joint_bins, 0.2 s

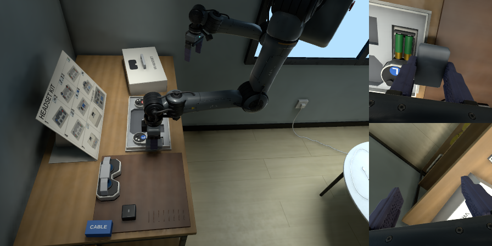R joints 19 -7 -37 86 21 -107 18, 463 11 200, 0 0 -100, 0 100 0, 94. L joints -1 0 42 93 3 -92 -5, 323 510 84, 0 1 -100, -64 77 1, 44. Torso joints 586. Base. Camera -76 994 882, 33 -60 -73, -83 -55 8

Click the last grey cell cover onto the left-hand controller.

128 128 128 128 128 128 128 255 126 127 108 127 134 131 142 93 128 128 128 128
